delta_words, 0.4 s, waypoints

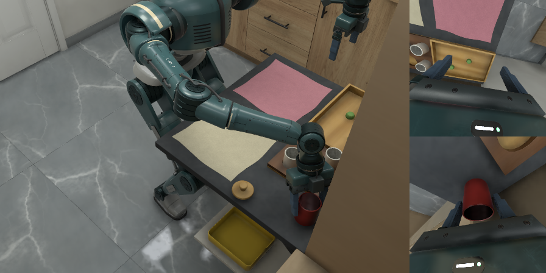R 274 951 613, 9 94 -33, 96 1 28, 68. L 426 779 1078, 0 100 0, 68 0 73, 110. Base. Camera 1001, 0 74 67, 100 0 0

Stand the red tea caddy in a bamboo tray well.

R up 2 close 15 L right 0 B500500500
